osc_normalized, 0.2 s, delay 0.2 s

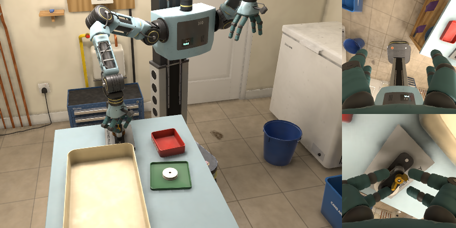R 349 -548 67, 0 0 -100, 34 -94 0, 27, tips 19 -22 109, 19 22 109, -19 21 109, -19 -22 109. L 475 2 421, 0 0 -100, 0 -100 0, 112, tips 19 66 131, 19 -66 131, -19 -66 131, -19 66 131. Base. Camera 1460 -1008 859, -72 47 -52, 54 84 0

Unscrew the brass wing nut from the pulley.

[0.000, 0.000, 0.000, 0.007, 0.004, -0.102, 0.70, 0.000, 0.013, 0.000, 0.000, -0.013, 0.000, 0.000, -0.013, 0.000, 0.000, 0.013, 0.000, 0.000, 0.000, 0.000, 0.000, 0.000, 0.000, -1.00, 0.000, 0.000, 0.000, 0.000, 0.000, 0.000, 0.000, 0.000, 0.000, 0.000, 0.000, 0.000, 0.000, 0.000, 0.000]
